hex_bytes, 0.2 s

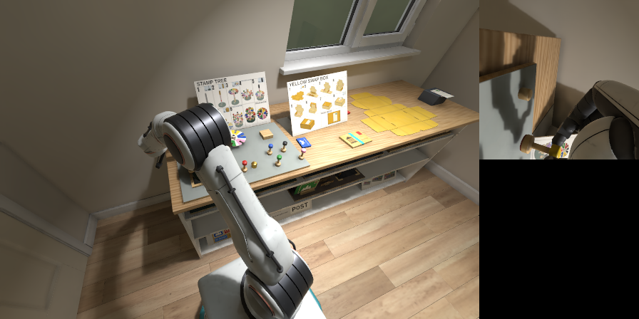R -233 600 741, 67 53 52, -61 0 79, 6, tips 23 48 176, 22 87 178, 9 64 89, -15 61 79, -31 59 72. Camera 688, 0 72 69, 100 0 0

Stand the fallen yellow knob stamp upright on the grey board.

85F800847800800800FFF800800800800800800800800800800800800800800800
